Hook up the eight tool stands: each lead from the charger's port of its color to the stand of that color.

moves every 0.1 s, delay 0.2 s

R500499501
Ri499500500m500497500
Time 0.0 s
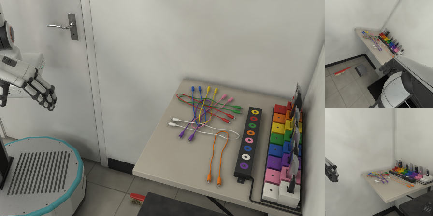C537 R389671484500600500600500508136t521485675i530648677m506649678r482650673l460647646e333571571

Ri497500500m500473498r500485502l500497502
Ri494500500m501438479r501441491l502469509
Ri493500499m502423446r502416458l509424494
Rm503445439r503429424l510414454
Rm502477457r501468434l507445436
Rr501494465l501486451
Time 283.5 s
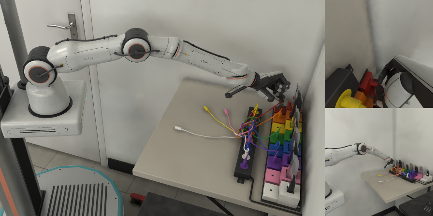C537 R637714544572558463545500589000t522554654i526578656m509562599r486557589l470557579e481639529

Rm500500496r500501496l500501497
hold
Rm500500496r500501496l500501497
R497512497i506473482
R498506498500500500500t505520489i504481488m500500501r500500501l501500501
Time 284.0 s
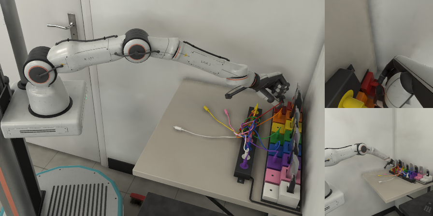C537 R637715544572559463545500589000t522554654i526578656m510562593r486558583l470558575e481639529

R498500499500501500500t503504496i501497496m500500503l500499502
R498499499500500500500t502492500i499509500m499500511r499499508l500499507
Rt502490501i498511501m499501507l500498505
R496498500t501489502i498511502m499501506l500499503
R494496501t500495501i499505501m500500503r500500503l500500502
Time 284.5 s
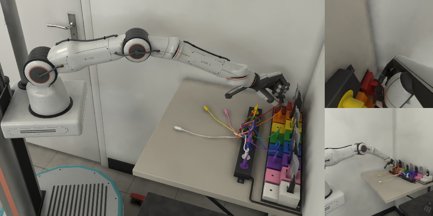C537 R637715544572559464546499589003t524549654i525585656m509562601r486557588l469557580e481639529

R491493503t500499500i500501500m500500503r500500503l500500502
R488493505t500501500i500499500m500500503r500500503l501500502
R485490507r500500503l501500502
R483488507t500501500l501500502
R482485506501500501500m500500501
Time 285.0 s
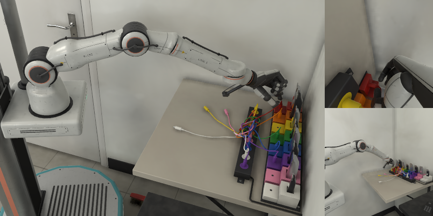C537 R633712546573558464545499589011t524544655i525590657m509562605r486557593l469556582e478630530

R481485505502500501500l500499501
R482484501505501502500
R482483498508501503500
R481482495512502505500
R479485493515503507500
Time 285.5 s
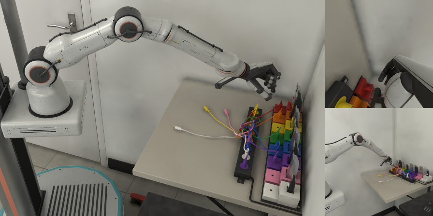C537 R624703548571562468546494589010t524545655i525590657m509562605r486557594l469556584e472617530

R478490493516504509500
R477494493517505511500
R477495493518506512500
R477497493518507513500
R476499493517508514500
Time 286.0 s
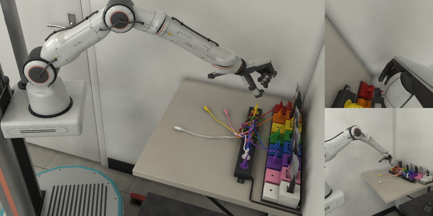C537 R613699546558580484555476580010t524545655i525590657m509562605r486557594l469555584e467607525

R476500493517509514500
R476500493517510514500
R476502492517511515500
R477503493516511516500
R476505493516512516500
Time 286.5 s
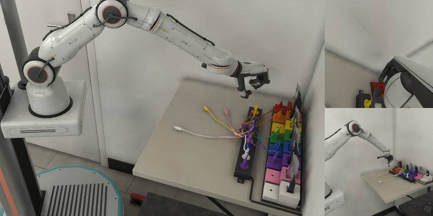C537 R599699544535594504574470560010t524545655i525590657m509562605r486557594l469555584e462602521

R476505493515512516500
R476505493514513516500
R477506492514514517500
R477507493514513517500
R479507493512513515500
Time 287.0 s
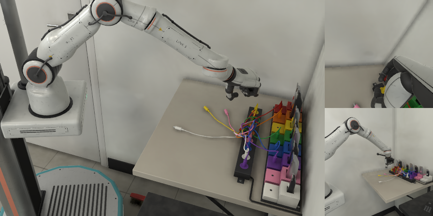C537 R585703541510596526593482532010t524545655i525590657m509562605r486557594l469555584e459598517

R482506494510512513500
R487504496507508510500
R491503498504505507500
R496501499502503504500
hold
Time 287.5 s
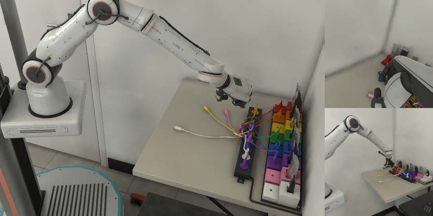C537 R577706540496591542599499512010t524545655i525590657m509562605r486557594l469555584e458597515

hold
hold
hold
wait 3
R500507501
R500515502
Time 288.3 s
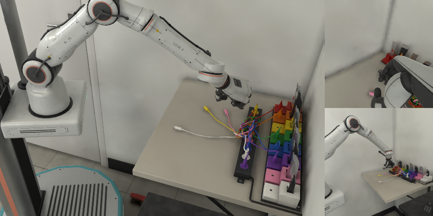C537 R576706540495591542599500511010t524545655i525590657m509562605r486557594l469555584e458597515

R499520503
R499519503500500499500
R499519502
R499520501
R500520500
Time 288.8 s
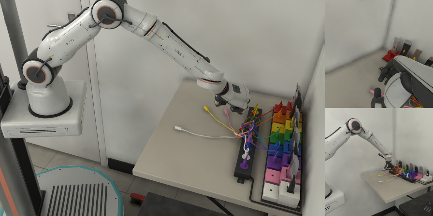C537 R576716541495591542599500512010t524545655i525590657m509562605r486557594l469555584e462602515

R499520500
R499516502
R498512503499500500500
R499508502
R499507500
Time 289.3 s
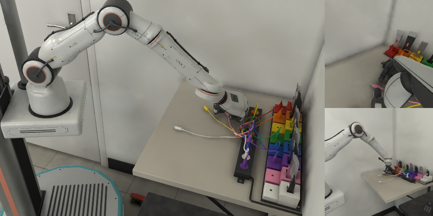C537 R576726542495591542599500512010t524545655i525590657m509562605r486557594l469555584e465606515

hold
Ri500499500
hold
Ri500499500
Rt500502500i500497500
R499502500501500500500t500504500i501495500
hold
R498502500500500500500t499503500i500495500
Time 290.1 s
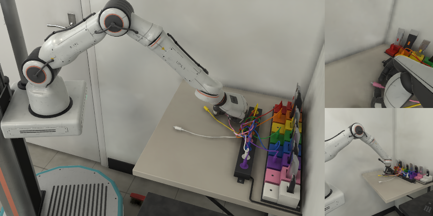C537 R577728542495591541599500512008t525546655i525588657m509562605r486557594l469555584e466607515

R498502500499500500500t499502500i500495500
Rt499502500i500495500
Rt499503500i500495500
Rt499503501i500499501
Rt499501499i500498499r500500499l501500500
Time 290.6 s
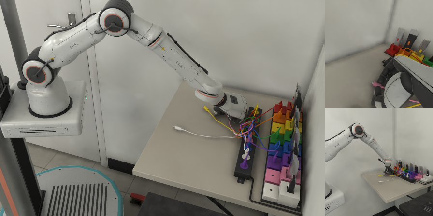C537 R577728542495591541599500511000t525550654i526580656m509562605r486557594l469555584e466607515

Rt500506497i501493496m500500496r500500496l501501497
R499502500t501511494i503488493l501501496
R499501500501500500500t501512494i503488493m500500495r500500496
Rt501513495i502487494m500500495r500500496l501501497
R499501500501500500500i501488494r500500496l501501497
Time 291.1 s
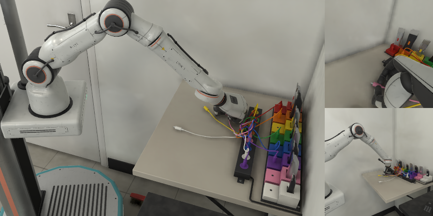C537 R577728542495591541599500512000t525551653i527578655m509562601r486557590l470556581e466607515

Rt501513495m500500496r500501496l501501497
R499501500500500500500m500500496r500501496l500501497
hold
Rm500500496r500501496l500501497
Rm500501496r500501496l500501497
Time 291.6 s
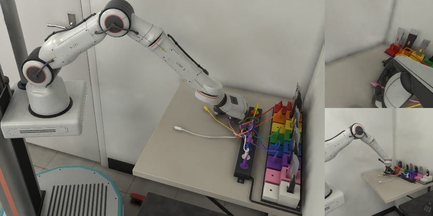C537 R577728542495591542599500512000t525551653i526578655m509562595r486558585l470558576e466607515

hold
R498500500m500502498r499502498l500501498
R499497500
R499492499499498499500
R498484498497495498500t501512495i502490495m500500499r500502499
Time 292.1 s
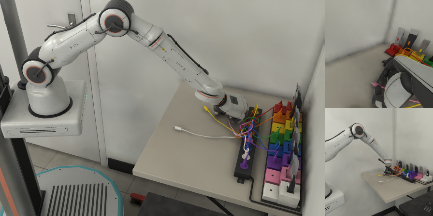C537 R577728542495591542599500512000t525552654i526578656m509564590r486560580l469560572e466607515

R495479496495491497500t500507497i501494497
R492476491492486495500t501505498i501496498
R490474485490482494500i501495498
R490475477491482496500t501507497i501493497
R491478468492484497500t501508497i502492496
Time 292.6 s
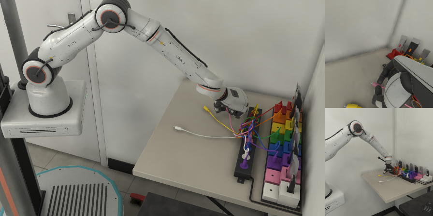C537 R574719538495595532596496528000t525551654i526579656m509564589r486561579l469560572e462602514

R493481461495488499500t501510496i502490495
R494484459497492501500t501511495i502489494
R495486457497495502500t502513494i502488493
R495486456497496501500i502488493
R496485456497496500500t502515493i503486493
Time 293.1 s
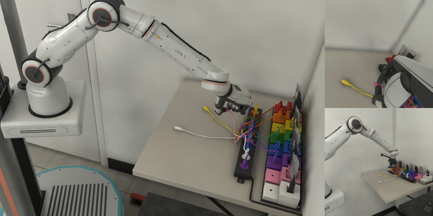C537 R571709519493598519587497550000t525552654i526578656m509564589r486561579l469560572e459601507

R498486456496496499500t501513494i502488494
R502487458494496498500t501514493i502487493
R505488458493495496500t502513494i501488493
R507489458493495495500t502511495i502490494
R507489458492495495500t502510496i502491496
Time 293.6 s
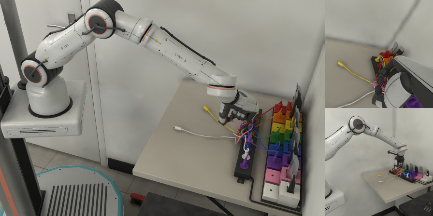C537 R571701495494599511582499557000t525552654i526578657m509564589r486561579l469560572e459603498

R507489459492495494500t501511495i501489495
R508490462492495493500t501513494i501488494
R511492467493492490500t502514493i502487492
R513495473494489488500t502513494i502488493
R515498479494487485500t502511494i502490494
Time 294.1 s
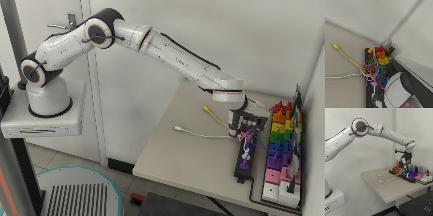C537 R576696472505600497576498565000t525552655i526578657m509564589r486561579l469560572e460608491

R518499483493486483500t502513494i502488494
R519499484493486481500t503514493i503487493
R519500484493486481500t503515493i503486492
R518501484492487481500
R518501483491488480500
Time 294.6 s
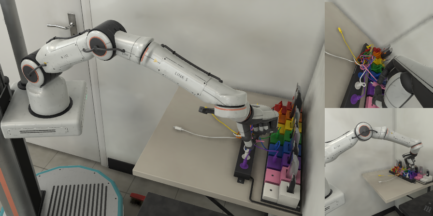C537 R589696460539591491552487585000t526552655i527578657m509564589r486561579l469560572e462616485

R518502484491490480500
R518505484490491480500t501516492i502485491
R517510485490493482500
R515515487490494484500
R511518491492496488500
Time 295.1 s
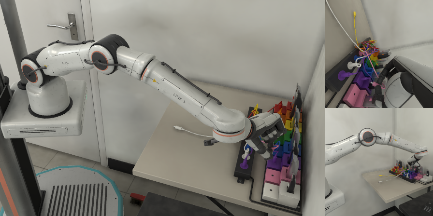C537 R600697452568572487531487594000t525552655i526578657m509564589r486561579l469560572e464625480

R506518494495499493500
R503514497498500496500
R501510499499500498500
R499505500
hold
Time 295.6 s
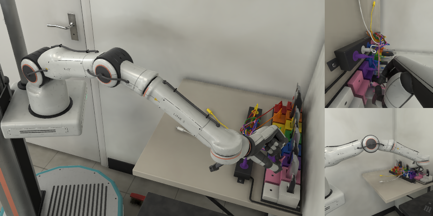C537 R605706448579559485524493597000t525552655i526578657m509564589r486561579l469560572e466633477

hold
hold
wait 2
R499499502
hold
hold
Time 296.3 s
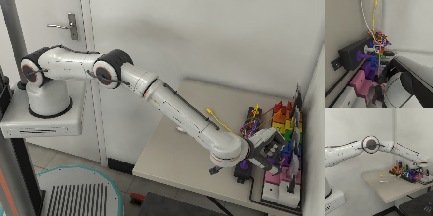C537 R605706448579559484524493597000t525552655i526578657m509564589r486561579l469560572e466633478

hold
R500503500
R500507500
R500510500
R500510499
R499510500
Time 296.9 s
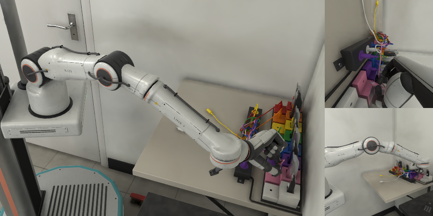C537 R605709448579559484524493597000t525552655i526578657m509564589r486561579l469560572e467635477

R499508500
R499506501
R499505500
R498502500
R498500500
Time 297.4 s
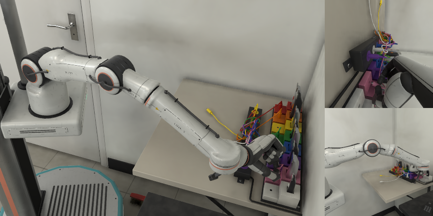C537 R605714448579559485524493597000t525552655i526578657m509564589r486561579l469560572e467638477

R497499500
R497500500
R495501501
R494502502
R493502503
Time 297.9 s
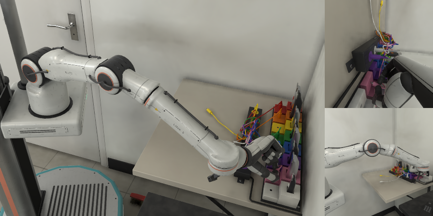C537 R604715448580558484524493597000t524552655i526578657m509564589r486561579l469560572e467637477

R493502503
hold
R498501501
hold
hold
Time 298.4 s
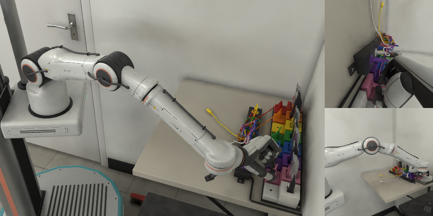C537 R603715448580558484524493597000t524552655i526578657m509564589r486561579l469560572e466634477

R498502501499500499500t503519490i504481489m500500501
R497502501499500498500t505528484i506473482l501499501
R497503501499500498500t505530482i506471480
R497504501499500498500i507471479
R497506501500500498500t505530482i507470479
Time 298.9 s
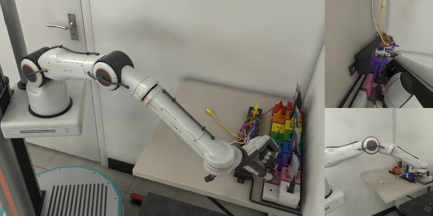C537 R603715449581556484524493597000t524553655i526578658m509564590r486561580l469559572e466634477

R498508500502500499500
R498509500503500500500
R498510500503500500500
R497511500502500500500
R497512500502500500500
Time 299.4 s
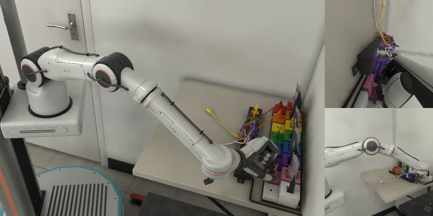C537 R603716448583554485524490597000t523553655i526579658m509564590r486561580l469559573e466635476

R498509500502500501500
R499509500502500502500
hold
hold
R499504500m500500499
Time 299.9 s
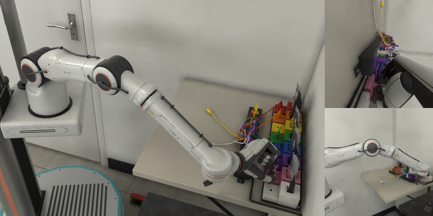C537 R602717448582555487524487596000t523553655i526579658m509564590r486561580l469559573e466637475

R499499500500501500500t505521488i505478485m500500503r500499502l501499502
R499498500t503505496i502495494m500496506r500498504l501499505
R499498500500500499500t501493500i499508498m500499513r500497512l501497510
R496497501t502491501i499510499m500499511r500497510
R493495502t500490501i498511500m500501508
R489492504t500495500i499507500r500500503l500500503
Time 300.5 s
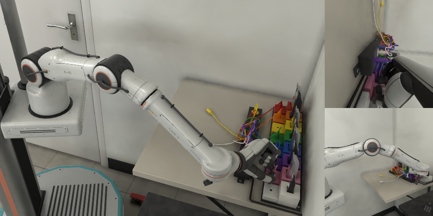C537 R602717448583555486525487596000t524551654i526582656m509561599r486558588l470556580e466636476

R485490505t500499499i499504500m499500502r500500502l500500502
R482487506i500500501
R481484506500499501500t500501500i500497500
R480480508502499503500
R480478511504498505500
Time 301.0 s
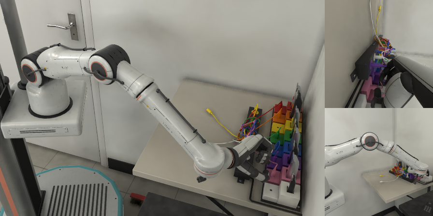C537 R595712450583554486525487596011t524544654i524592657m509561605r486557593l470556585e462624477

R478476516506497508500
R476476521507496511500
R475480526508495514500
R473487529508494517500
R471493530508495519500
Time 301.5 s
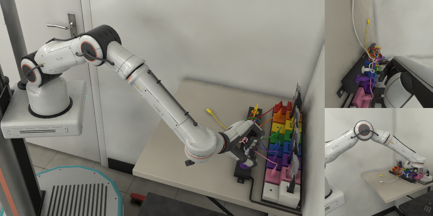C537 R583701458575566495522482596010t524545655i525590657m509561605r486557593l470556585e456610481

R470496531508496520500
R469499533507498521500
R469502533507499521500
R468503533507500522500
R469503532507500522500
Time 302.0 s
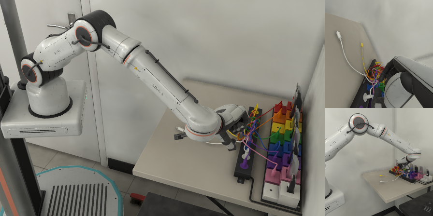C537 R566700475548587509524477594010t524545655i525590657m509561605r486557593l470556585e453603487

R470504531506501522500
R469504531505502523500
R469504532504502522500
R470504531503502522500
R470505531502503523500
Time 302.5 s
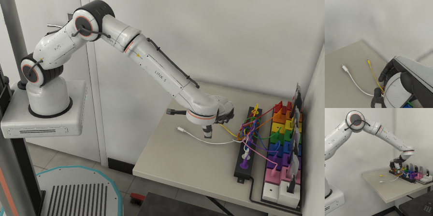C537 R547703493510598518536479591010t524545655i525590657m509561605r486557593l470556585e452598493

R470505531501504523500
R472504528500504520500
R476503524500503517500
R482502517500502513500
R488502511500502509500
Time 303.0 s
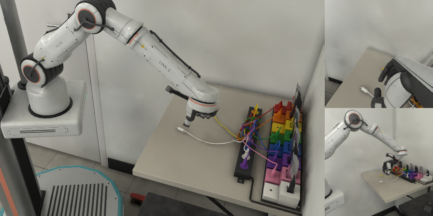C537 R530705508473594520548495588010t524545655i525590657m509561605r486557593l470556585e453596499

R493501505
R497499502
hold
hold
hold
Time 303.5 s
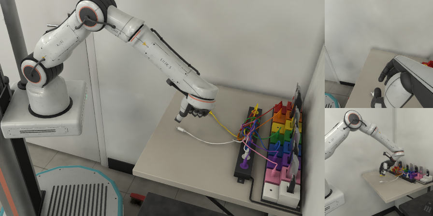C537 R525706513464591521550500587010t524545655i525590657m509561605r486557593l470556585e453596500

hold
hold
R499500499
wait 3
R500507500500501501500
R500516500500503501500
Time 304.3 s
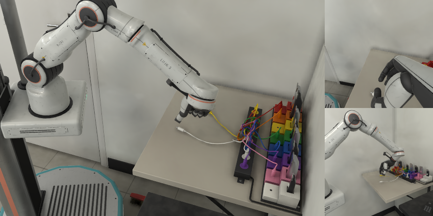C537 R525706512464591521550500587010t524545655i525590657m509561605r486557593l470556585e453596500

R500520500500504500500
R500519500500504499500
R500519500500503500500
R499520500500503500500
R499520500500503500500
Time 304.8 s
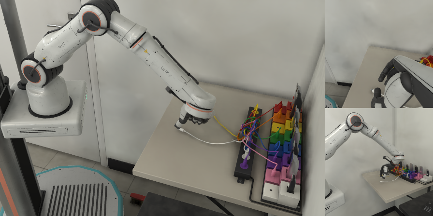C537 R526717512464590524556501583010t524545655i525590657m509561605r486557593l470556585e456600498

R499519500
R500515500499501499500
R500511499
R500508500
R499507500
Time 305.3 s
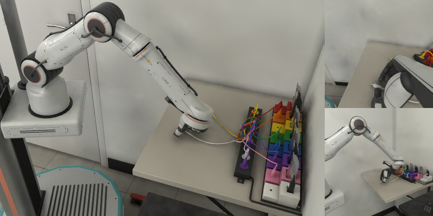C537 R526726512465590524558501582010t524545655i525590657m509561605r486557593l470556585e459604497

R499504500
hold
Rt500502499i501497499r500500499l501500499
Rt500507497i501492497m500500496r500500496l501500496
Rt501511495i502488495
R499500501501500501500t501512496i502488495m501500495r500500496l501501496
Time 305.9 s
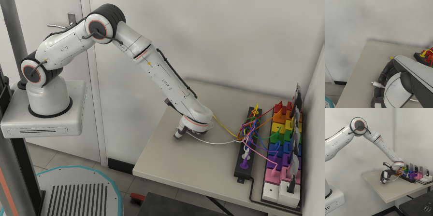C537 R526728512465591524558501582008t525546654i525588656m508561605r486557593l470556584e460605497

R499500501t501509497i502491497m500500495r500500496l501501496
R499500500500500499500t500505499i500495499r500500496
R499500500499500498500t500501501i500499501m500500496r500501496l500501497
R499500500t500502500i500497500m500500496r500501496l500501497
R499500500500500501500t500504499i501496499m500500496r499501496l500501497
